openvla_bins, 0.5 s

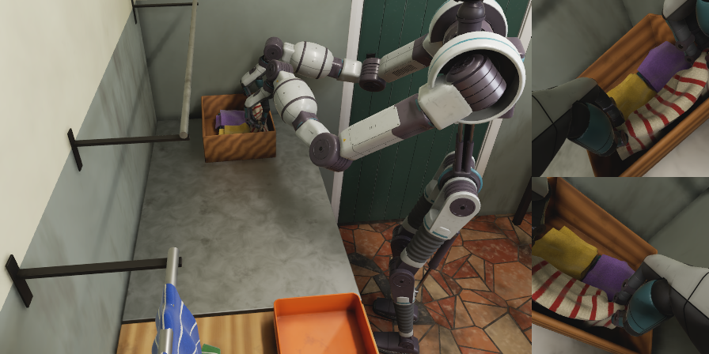R -48 -352 2089, 15 73 67, -99 13 8, 0, tips 22 47 153, 34 65 155, 6 57 153. L -23 -229 1929, 17 80 58, 98 -10 -15, 0, tips 23 -52 152, 30 -75 154, 6 -69 154. Base. Camera 1913, -1 -80 -60

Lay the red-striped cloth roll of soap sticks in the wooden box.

129 136 134 128 133 121 0 128 128 128 128 128 128 128 128 128 129 137 134 127 133 120 1 128 128 128 128 128 128 128 128 128 128 128 128
